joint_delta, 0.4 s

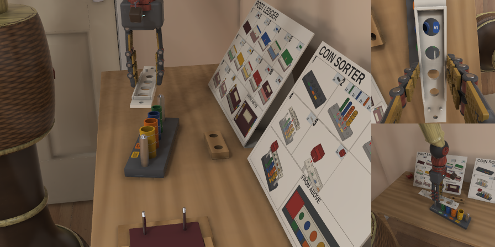R joints 47 17 34 103 1 26 -110, 362 -354 915, 0 1 -100, -88 47 0, 45. Torso joints 292. Base. Camera -9 -1383 1302, 38 82 -43, 90 -43 -3

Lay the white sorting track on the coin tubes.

R563566483422491525481490 B500500500
